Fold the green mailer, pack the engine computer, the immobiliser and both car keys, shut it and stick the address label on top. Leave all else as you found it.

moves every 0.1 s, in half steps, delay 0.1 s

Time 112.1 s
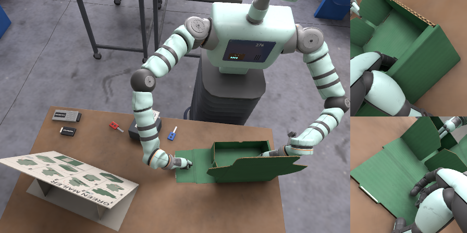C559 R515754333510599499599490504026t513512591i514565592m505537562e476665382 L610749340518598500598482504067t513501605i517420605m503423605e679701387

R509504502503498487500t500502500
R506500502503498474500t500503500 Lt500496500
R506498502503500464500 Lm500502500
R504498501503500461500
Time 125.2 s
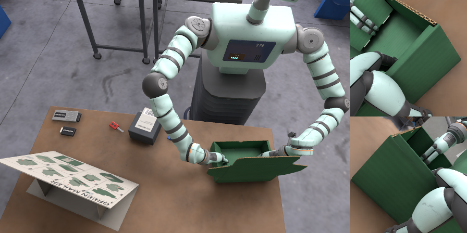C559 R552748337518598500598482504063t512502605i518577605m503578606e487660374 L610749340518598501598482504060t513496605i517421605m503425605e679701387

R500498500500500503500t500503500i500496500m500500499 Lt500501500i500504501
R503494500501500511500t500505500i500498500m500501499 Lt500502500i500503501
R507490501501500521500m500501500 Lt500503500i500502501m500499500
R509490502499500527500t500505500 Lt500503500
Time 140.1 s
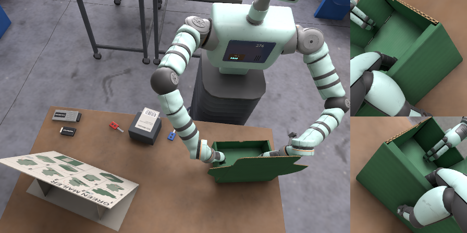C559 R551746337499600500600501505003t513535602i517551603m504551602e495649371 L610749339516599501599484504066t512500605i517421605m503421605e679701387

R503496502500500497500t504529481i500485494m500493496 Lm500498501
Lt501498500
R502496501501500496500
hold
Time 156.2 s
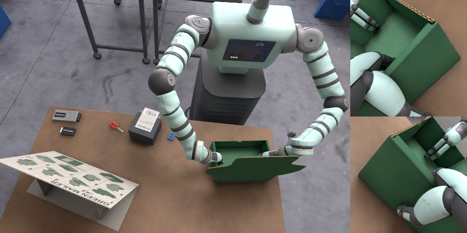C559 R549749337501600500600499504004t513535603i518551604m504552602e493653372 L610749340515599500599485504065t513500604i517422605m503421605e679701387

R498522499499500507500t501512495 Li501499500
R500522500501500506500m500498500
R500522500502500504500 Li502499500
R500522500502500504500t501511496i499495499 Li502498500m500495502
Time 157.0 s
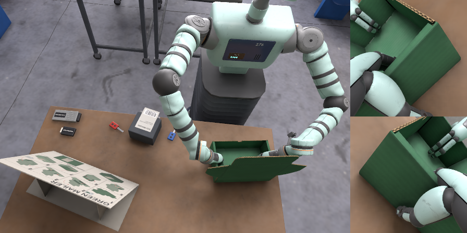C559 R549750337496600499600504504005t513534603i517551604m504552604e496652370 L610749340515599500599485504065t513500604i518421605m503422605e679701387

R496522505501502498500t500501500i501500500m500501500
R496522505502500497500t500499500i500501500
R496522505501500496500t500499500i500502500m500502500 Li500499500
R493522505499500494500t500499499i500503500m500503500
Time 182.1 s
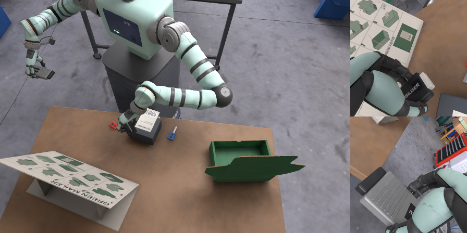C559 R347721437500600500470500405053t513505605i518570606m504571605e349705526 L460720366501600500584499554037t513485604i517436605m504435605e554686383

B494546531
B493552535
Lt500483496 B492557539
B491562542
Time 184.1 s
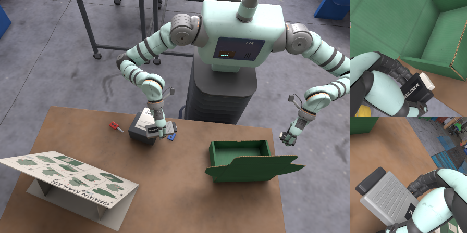C559 R492720363499600500521500402052t513505605i518570606m504571605e449705442 L626720356500600500547500588037t512485604i517436605m504435605e697686417

L496496502
hold
hold
R547498486500502500500
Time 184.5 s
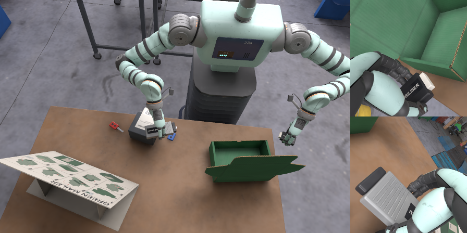C559 R491720363500600500521500402052t513505605i518570606m504571605e449705442 L625720356500600500547500588037t512485604i517436605m504435605e698686417

R588502470500506500500e531518417
R602502466500506500500e546524404
R604502466500506500500e557524407
R603502467498506499500e567522410
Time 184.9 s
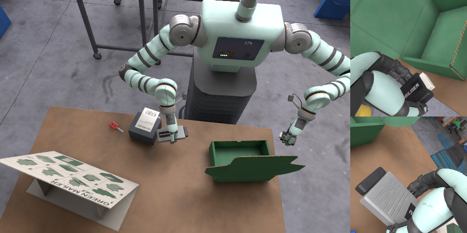C559 R506721357500600500518500402052t513505605i518570606m504571605e455708428 L625720356500600500547500588037t512485604i517436605m504435605e698686417

R602500469498506499500e573520415
R602500469498506499500e581518421
R602500466498506499500t502525497m499490498
R602502466500506500500
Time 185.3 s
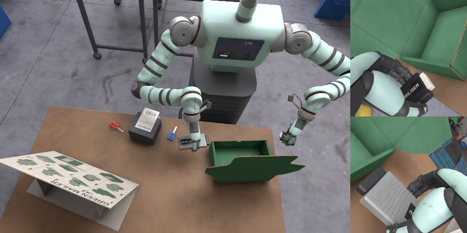C559 R529723350499600500513500401052t513505605i518570606m504571605e470713409 L625720356500600500547500588037t512485604i517436605m504435605e698686417

R600504468500506500500 Lt502483497
R600502468498506499500
R602502469498506499500
R602502469498506499500
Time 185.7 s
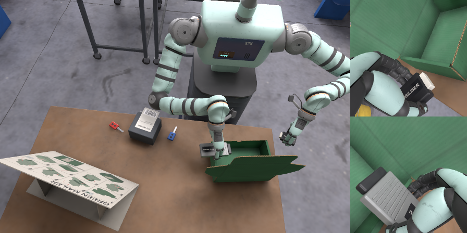C559 R551724341499600501508501400052t513506605i517570606m503571605e490713396 L625720356500600500547500588037t512485604i517436605m504435605e698686417

R592502471500506497500
R555500483t500526496i500485498
hold
R498496503
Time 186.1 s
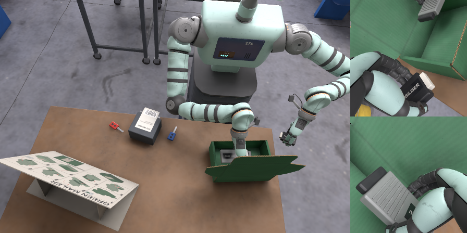C559 R570726335499600501504501400052t513506605i517570606m503571605e507710389 L626720356500600500547500588037t513485604i517436605m504435605e698686417

R495496503498500499500
R499502502t501524497i500486499m501490498
R499536502
R499572502t500522498i500487499
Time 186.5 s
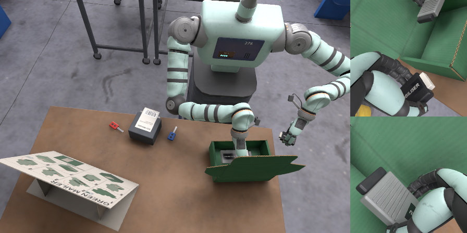C559 R570726335500600500504500400052t513506605i518570605m503571605e507710389 L625720356500600500547500588037t513485604i517436605m504435605e698686417

R498586503
R496584502t500523497e483512515
R496562502t501526496i500485498
R498536503t502529496i500484498m500489498
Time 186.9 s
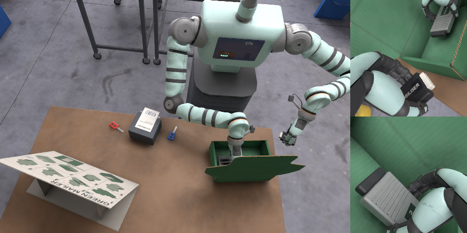C559 R570744335499600500504500400053t512505605i518570606m503571605e504714393 L625720356500600500547500588037t513485604i517436605m504435605e698686417

R499520504
R499510502t502528496m500489497
R499502502t502527496i499485498
hold
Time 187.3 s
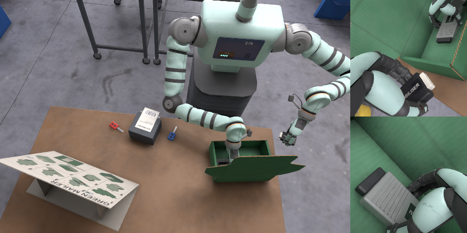C559 R570750335499600500504500400052t512505605i518570606m503571605e504715394 L625720356500600500547500588037t513485604i517436605m504435605e698686417

hold
R498498503t501520498i500489499m500492499
Rt500507500i500496500m500497500
R499498502t500499500i500501500m500501500
Rt500499500i500501500m500501500
Rt500498500i500502500m500502500
Rt500498500i500502500m500502500
Rt500495500i500507500m500506500
Rt500492500i500512500m500509500
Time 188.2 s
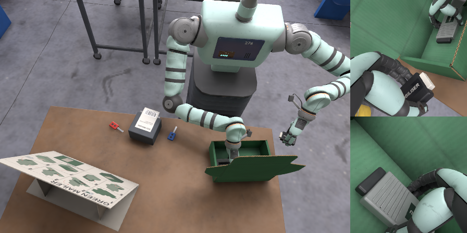C559 R570750335500600500504500400058t512502605i518573606m503573605e504715394 L625720356500600500547500588037t513485604i517436605m504435605e698686417

Rt500495500i500512499m500508500
Ri500505499
Ri500499500
hold
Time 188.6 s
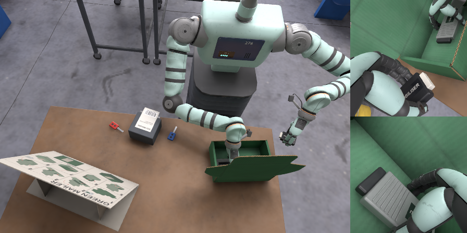C559 R570750335500600500504500400074t512496605i518584605m503582605e504715394 L625720356500600500547500588037t513485604i517436605m504435605e698686417

R498496503
R498484503
R499466502
R499442502
R499420502e507482482
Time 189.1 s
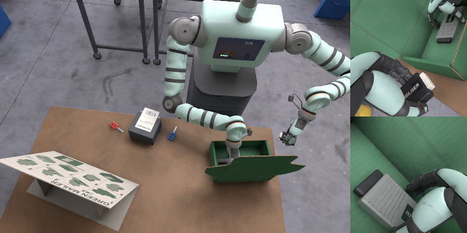C559 R570747335500600500504500400074t512496605i518582606m503582605e504715394 L625720356500600500547500588037t513485604i517436605m504435605e698686417

R499408502
R490408502 L491498498500496500500
R444432509500508500500 L463504476500480500500
R395460519500514500500e441514522 L431512452500464500500
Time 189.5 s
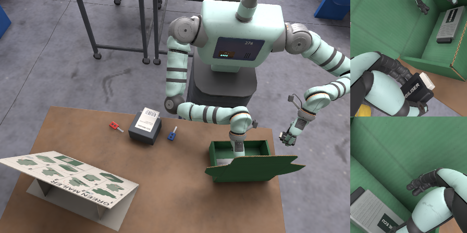C559 R569729335500600500504500400074t512496605i518582606m503582605e506711390 L625720356500600500546500589037t513485604i517436605m504435605e697686416

R372476523500516500500e425518532 L411512442500456500500
R369480526502518501500e426516538 L407510441498454499500
R372482528500520503500e428512542 L410510443497454500500
R375484531500518503500e426506548 L419510448497458500500
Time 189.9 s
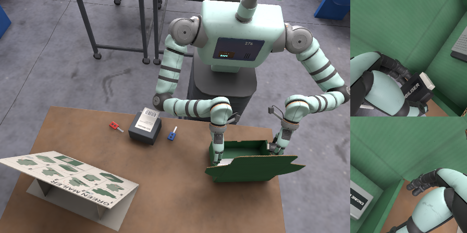C559 R545722340501600500492500400074t512496605i518582606m503582605e491715397 L608724344500600501517499599037t513485604i517436605m504435605e679697396

R376488534502518501500 L450504470497474500500
R376492537502518501500 L481498492497490500500
R378496538500518503500
R378498541502518501500
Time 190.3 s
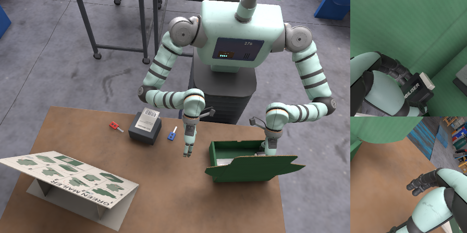C559 R517720346501600499479500402074t512496605i518582606m503582605e474716410 L597726336500600500496500600037t513485604i517436605m504435605e664701386

R377498542502520501500 L502498501498500499500
R375500544502520501500e443486587
R377500548502518501500e452488592
R379498552500518503500e461486594
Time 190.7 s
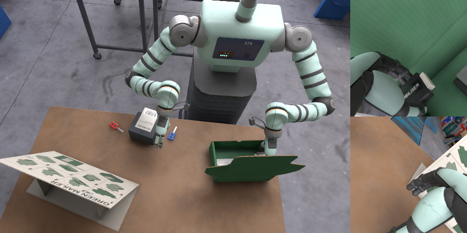C559 R491720355501600500466500406074t512496605i518582606m503582605e459713428 L597726336500600500496500600037t513485604i517436605m504435605e664701386

R384498556500518503500e472486593
R386500560502518501500e483490592
R384510568502520501500e498498598
R386520575500520503500e510504600
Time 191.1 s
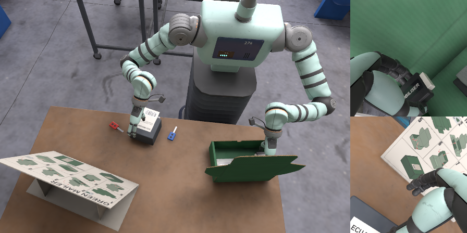C559 R465720367501600500454500411074t512496605i518582606m503582605e452711449 L597726336500600500496500600037t513485604i517436605m504435605e664701386

R397530571500518503500e522510587
R408544560500516503500e530516568 Lt500483496
R428576542500514503500e544528548 L502496501
R449598526500510503500
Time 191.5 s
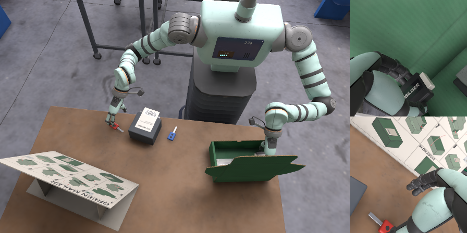C559 R442727381501600500443500418074t512496605i518582606m503582605e457713468 L597726336500600500496500600037t513485604i517436605m504435605e664701386

R472568513
R492524507
R500502503
hold
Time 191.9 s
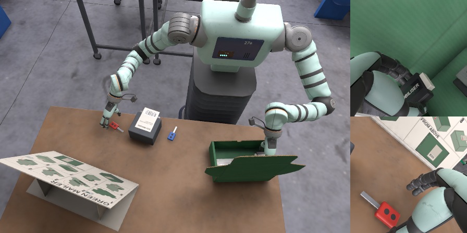C559 R435741384500600500439500420074t512496605i518582606m503582605e463717473 L597726336500600500496500600037t512485604i517436605m504435605e664701386

R502498501
hold
R503496502 L503498500
R504496501 L504498498
hold
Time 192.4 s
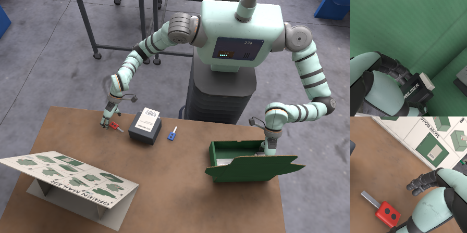C559 R435741384500600500439500421074t512496605i518582606m503582605e463717473 L597726336500600500496500600037t512485604i517436605m504435605e664701386

hold
hold
L503536502
L503576502
L503590502
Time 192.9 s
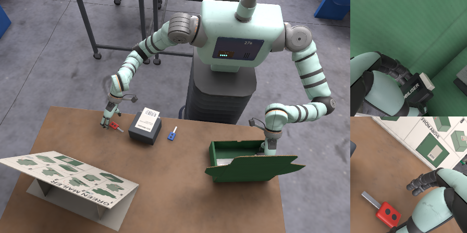C559 R435741384500600500439500421074t512496605i518582606m503582605e463717473 L597729336500600500496500600037t512485604i517436605m504435605e664702387

L502586501
L502564501t502483497
L503540502
L500520503
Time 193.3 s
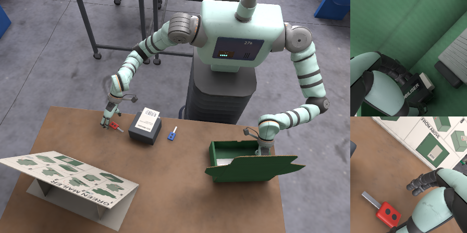C559 R435741384500600500439500421074t512496605i518582606m503582605e463718473 L597747336500600500496500600037t512485604i517436605m504435605e663709393

L500510503
L502504501
hold
hold
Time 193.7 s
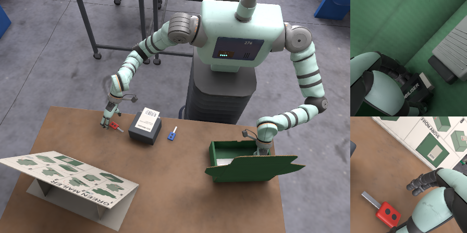C559 R435741384500600500439500421074t512496605i518582606m503582605e463717473 L597751336500600500496500600037t512485604i517436605m504435605e663710394

R502516501500496500500t501502500i500498500m500497500 Lt501487497i500508499m500505499
R502534501500490500500t501508500i500492500m500491500 Lt500496500i500503500m500502500
R500536503t500511500i500489500m500488500 Lt500501500i500499500m500499500
R502530501t500511500i500489500m500488501 L502498501t500501500i500498500
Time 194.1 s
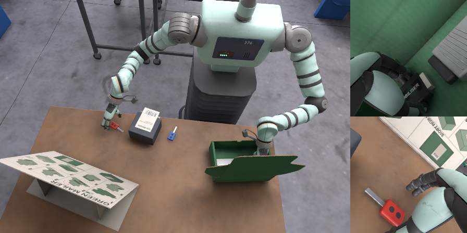C559 R435745384500600500442500418068t513499605i518579606m503579605e464718474 L597751336500600500496500600038t512486604i517436605m504435605e663710394

R502520501t500511500i500489500m500488501 L503486502t500501500i500498500m500498500
R502512501500500500500t500510500i500489500m500488500 L503470502t500502500i500498500m500497500
Rt500510500i500488500m500487500 L500444503t500506500i500495500m500494500
R502498501t500510500i500494500m500494500 L500420503t500508500i500493500m500493500e500474477
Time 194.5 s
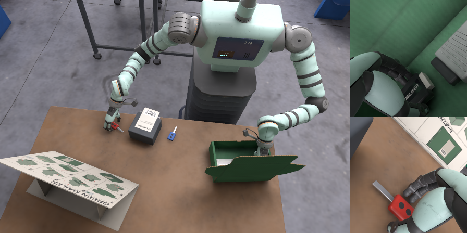C559 R435751384500600500443500418040t513512605i518565606m503564606e466719474 L597748336500600500496500600042t512488604i517434605m503433605e664709393

Rt500509500i500493500m500495500 L502406501m500495500e501466470
Rt500504499i500495499m500497499 L508408506502504501500t501503500
Rt502518495i499485496m500491497 L539434528502522501500
Rt503532487i499477491m501487495 L574462552500542500500
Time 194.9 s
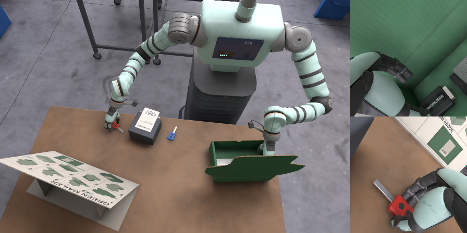C559 R435751384500600500443500418026t513519605i518558606m503557606e466720474 L598730336499600500497500600056t512495604i518427605m503427605e665703388

Rt504535484i499477490m501487494 L592474564500552500500
Rt504535484i499476490m501485494 L593476567501554498500
Rt504533486i498478491m500486494 L591478565503554500500e601432607
Rt503529489i499480493m499487496 L584480562502550501500
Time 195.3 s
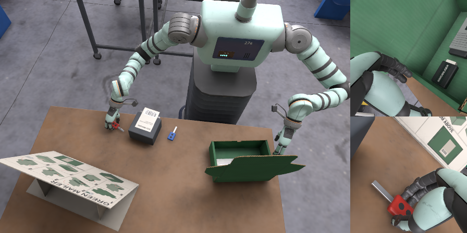C559 R435751384500600500443500418023t513520604i518555605m504556605e466720474 L615723349500600499532501595056t513495604i517427605m503427605e688693404

Rt502524492i501483495m500490497 L551486538500532500500
Rt501520494i497487496m500492497
Rt501515496i497491497m500493497
Rt501511498i499493498m500494498 L500498500
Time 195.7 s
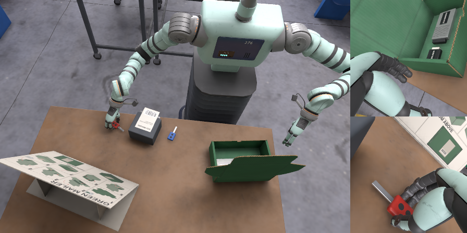C559 R435751384500600500443500418023t513519604i519555606m504555606e466720474 L627720357500600500554501584056t513495604i517427605m503427605e700682419

R500488503t501508499i500495499m500496499
R500472503t501507499i500496499m500497499
R500426503t501509498i500495499
R500386503500498500500t501512498m500496499
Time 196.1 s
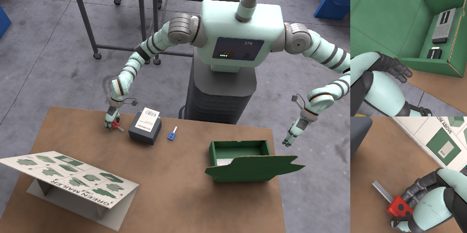C559 R435749384500600500443500418025t513518605i518555606m503555606e465719474 L627720357500600500554500584056t513495604i517427605m503427605e700682419

R502390501500496500500t501515496i500492498m500495498
R508416496500494500500t501521494i499488496m501493497
R535440479500490500500i499487496m501492497e471476472
R565460460501488498500e475488454
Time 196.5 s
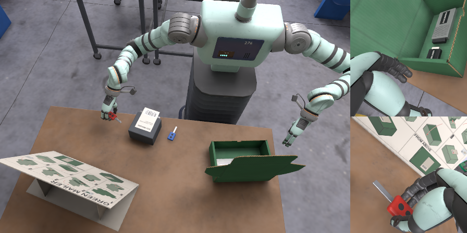C559 R436727384499600500445500416024t513519605i518556606m503555606e455710472 L627720357500600500554500584056t513495604i517427605m503427605e700682419

R595472443501486498500t502521494i499486496e476490434
R613478432500484500500e478492416
R618482436500484500500e486494409
R616490442498486499500t502519495i500488496m500492497e497500408
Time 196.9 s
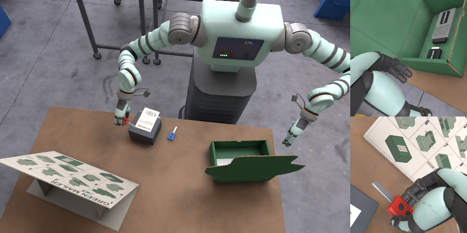C559 R455721372499600501454500411024t513519605i517555606m504555606e450708458 L627720357500600500554500584056t513495604i517427605m503427605e700682419

R612494449498486499500t501517496i500489497m500493498e508506409
R607496455500484497500t501515496i500491497m500494498e520510411
R608496458500484497500t501513497i499492498e530514411
R609496459500484497500t501511497i499493498m500495498e538516410
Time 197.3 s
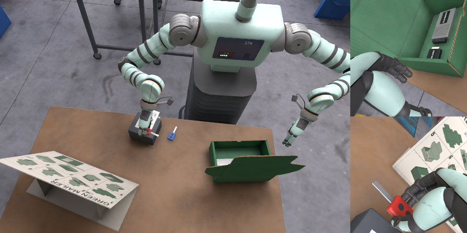C559 R479720360499600501464500407024t513519605i518555606m504555606e452708438 L627720357500600500554500584056t513495604i517427605m503427605e700682419

R611496461500484497500t501513497e547516412
R611496463498484499500t501516496i500491497m500494498e557514415
R610496465498484499500t501521494i500488496m500493497e564514420
R610498468500486497500t502523493i500486495m500492497
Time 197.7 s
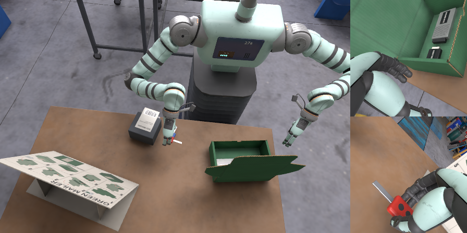C559 R503720351499600500475500403024t513518604i518555606m504555606e462711419 L627720357500600500554500584056t513495604i517427605m503427605e700682419

R610498468500486497500t502525492i499485495m500491496
R611500471498484499500
R611504473498484499500
R610508475500484497500t502523493i499486495
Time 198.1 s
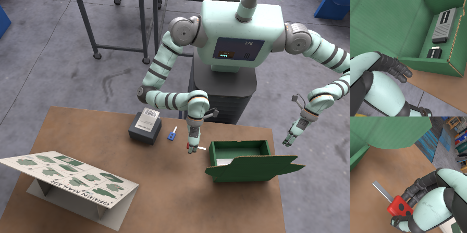C559 R528720343499600501486500401023t513519604i518555605m503555605e477713403 L627720357500600500554500584056t513495604i517427605m503427605e700682419

R610510475500484497500t502521494i500487496m501492497
R611512476498484499500t501518496i500489497m501493498
R612514479498486499500t501515496i500491497m500494498
R603514480500486497500t501514497i499492498m500495498
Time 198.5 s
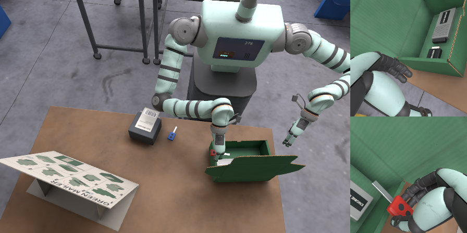C559 R552723337499600501497501400024t513519604i518555605m504555606e494711393 L627720357500600500554500584056t513495604i517427605m503427605e700682419

R563508489t501512497i499493498
Rt501514497
Rt501518496i499489497m500493498
R498496503t502523494i499486496m500492497
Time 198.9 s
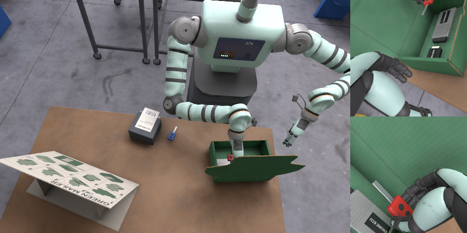C559 R567726334499600501504501400024t513518604i518555606m503555606e504709389 L627721357500600500554500584056t513495604i517427605m503427605e700682419

R499496502498498499500t502524493i499485495m500491497
Rt502522493i500486495
R499498502t501519495i500487496m501492497 L499496502
Rt501517496i500489497m501493498 L496496502
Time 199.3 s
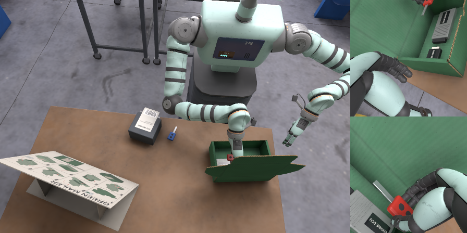C559 R567725334500600500505500400023t513519605i517555606m503555606e503709389 L627720357500600500554500584056t513495604i517427605m503427605e700682419

Rt501516496i500490497
Rt500514497i500492498m500494498 L498496503
Rt500511498i500494498m500495498
Rt500509498i500495498m500496498
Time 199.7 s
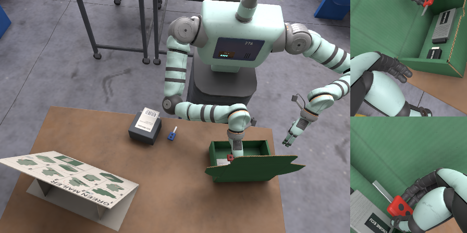C559 R566726334500600500504500400024t513518605i518555606m503555606e503709389 L627720357500600500554500584056t513495604i517427605m503427605e700682419

R498514503t500507499i500496499
R498544503t500508498
R498564503t501514497i499493498m500495498
R498570503t502521494i499488496m501493497e487512513
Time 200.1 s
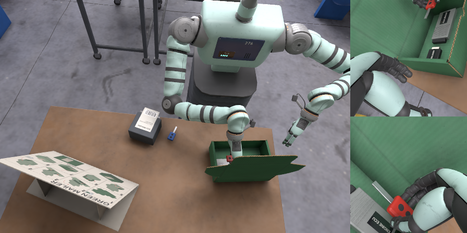C559 R566730334499600500504500400025t512518605i518555605m503555606e502711390 L627720357500600500554500584056t513495604i517427605m503427605e700682419

R498560503t502526492i499485495m501491497e490508510
R499542502t502527491i499484494m501490496e497506507
R499524502t502527491m500490496e499504504
R498514503t503526492i499484495e499502502
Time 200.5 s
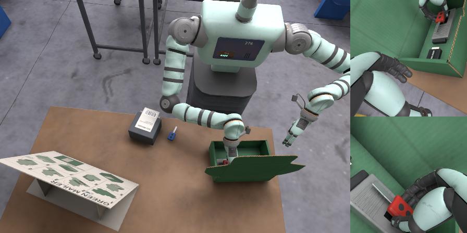C559 R566744334500600500504500400023t512519604i518555605m504555606e500713393 L627720357500600500554500584056t513495604i517427605m503427605e700682419

R498506503t503524492i499485495
Rt502521494i500487496m500492497
R499498502500502500500t502517496i500490497m500493498
Rt501514497i500492498m500494498
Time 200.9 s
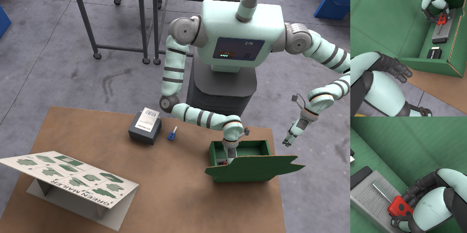C559 R566746334500600500504500400023t513519604i517555605m503555605e500714393 L627720357500600500554500584056t513495604i517427605m503427605e700682419

Rt501511498i500494499m500495499
Rt500506499i500497499m500498499
Rt500501500i500499500m501500500
Rt500500499i500501500m500501500
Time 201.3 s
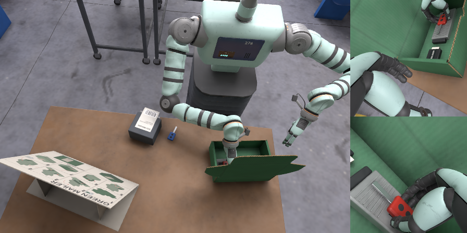C559 R566746334500600500504500400025t512518605i518555606m503555606e500714393 L627720357500600500554500584056t513495604i517427605m503427605e700682419

Rt500499500i500502500m500502500
Rt500499500i500503500m500503500
Rt500498500i500504500m500504500
Rt500494500i500511500m500511500
